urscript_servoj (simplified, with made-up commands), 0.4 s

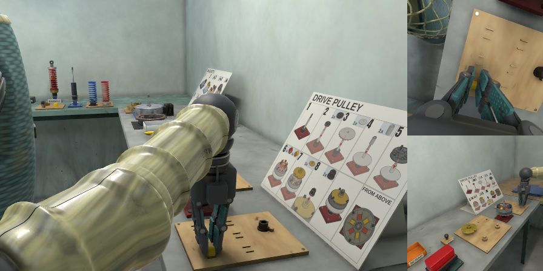R joints 153 99 25 138 -94 -91 -31, 443 -412 839, 1 8 -100, 97 -25 -1, 13. Torso joints 560. Camera 122 -948 1186, 49 84 -23, 87 -50 0
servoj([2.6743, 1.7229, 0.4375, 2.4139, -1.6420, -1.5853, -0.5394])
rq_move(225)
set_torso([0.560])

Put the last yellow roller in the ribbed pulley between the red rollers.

servoj([2.6426, 1.6974, 0.4900, 2.4183, -1.6129, -1.5813, -0.5448])
rq_move(236)
